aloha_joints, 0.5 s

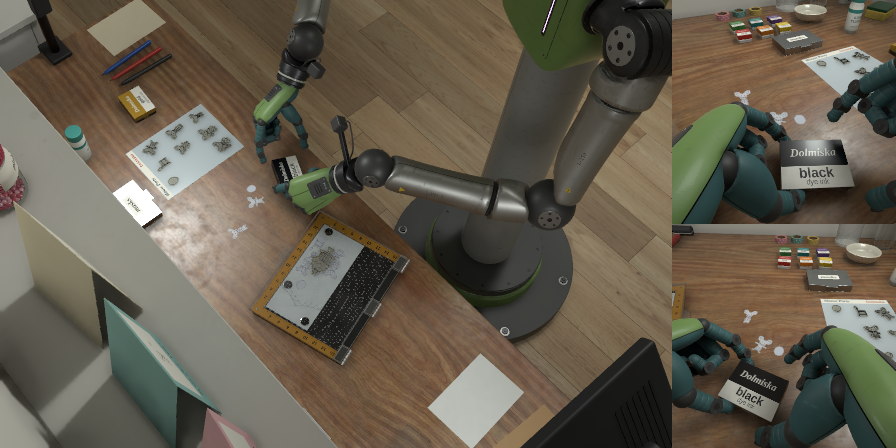R joints 64 37 -99 89 33 -23 92, 575 -45 51, -5 55 -83, 100 8 -1, 52, tips 15 1 125, 15 92 125, 6 44 74, -10 40 66, -21 39 60. L joints 17 13 -34 88 12 -45 60, 577 21 19, 14 -58 -81, -98 -21 -1, 29, tips 13 -16 124, 22 -76 126, 6 -45 62, -10 -44 56, -22 -42 51. Camera 821 882 1479, -18 -45 -88, -94 33 2
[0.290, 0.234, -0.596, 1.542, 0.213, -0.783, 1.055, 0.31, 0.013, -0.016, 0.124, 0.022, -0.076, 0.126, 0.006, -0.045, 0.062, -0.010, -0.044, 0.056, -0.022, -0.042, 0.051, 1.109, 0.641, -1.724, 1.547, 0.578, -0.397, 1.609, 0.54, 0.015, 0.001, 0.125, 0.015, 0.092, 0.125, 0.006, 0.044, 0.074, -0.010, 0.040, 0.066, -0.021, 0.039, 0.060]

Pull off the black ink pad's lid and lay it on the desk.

[0.289, 0.230, -0.597, 1.522, 0.212, -0.764, 1.051, 0.15, 0.022, -0.058, 0.110, 0.020, -0.036, 0.110, 0.006, -0.045, 0.063, -0.011, -0.043, 0.055, -0.022, -0.042, 0.051, 1.109, 0.641, -1.725, 1.547, 0.579, -0.397, 1.609, 0.54, 0.015, 0.001, 0.124, 0.015, 0.092, 0.125, 0.006, 0.044, 0.074, -0.010, 0.040, 0.066, -0.021, 0.039, 0.059]
